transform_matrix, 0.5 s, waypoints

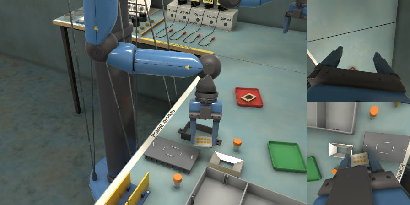R 370 -168 79, 17 -30 -94, -91 -41 -3, 55. L 458 548 203, 4 2 -100, 96 -28 3, 94. Base. Camera 634 -848 712, -45 69 -57, 83 55 0
right matrix: 0.378 -0.910 0.172 0.370 -0.859 -0.414 -0.301 -0.168 0.345 -0.033 -0.938 0.079; gripper: 0.055
left matrix: 0.279 0.959 0.043 0.458 0.960 -0.280 0.023 0.548 0.034 0.035 -0.999 0.203; gripper: 0.094
base: 0.000 0.000 0.000

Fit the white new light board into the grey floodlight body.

right matrix: 0.146 -0.986 0.077 0.294 -0.866 -0.165 -0.472 -0.218 0.479 0.003 -0.878 0.068; gripper: 0.045
left matrix: 0.279 0.959 0.045 0.457 0.960 -0.280 0.024 0.548 0.035 0.036 -0.999 0.204
